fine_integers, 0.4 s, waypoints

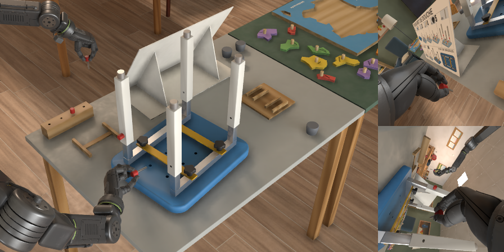R 474 -369 149, 98 5 -18, 1 95 32, 6, tips 12 27 104, 20 43 106, 6 50 105, -8 36 47, -18 35 43. L 691 157 162, 1 0 -100, -93 38 -1, 8, tips 13 -27 104, 20 -46 105, 5 -49 105, -9 -36 47, -18 -35 43. Base. Camera -97 -1204 1203, 51 55 -66, 74 -67 1
47383,-36929,14855,2435,17458,2820,647,1159,2746,10433,1957,4340,10559,553,4965,10484,-849,3633,4715,-1818,3474,4302,69072,15664,16239,-17525,26003,-123,807,1308,-2693,10388,2004,-4607,10490,522,-4912,10499,-858,-3576,4704,-1836,-3537,4262,0,0,0

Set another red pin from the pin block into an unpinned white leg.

50354,-42286,14671,1151,15849,2996,0,1239,4188,10010,1806,3758,10338,468,4063,10127,-859,3655,4703,-1763,3395,4376,69080,15715,16224,-17528,26004,-118,0,1328,-3600,10114,1944,-4295,10373,492,-4283,10202,-791,-3429,4760,-1783,-3443,4347,5,-36,-1
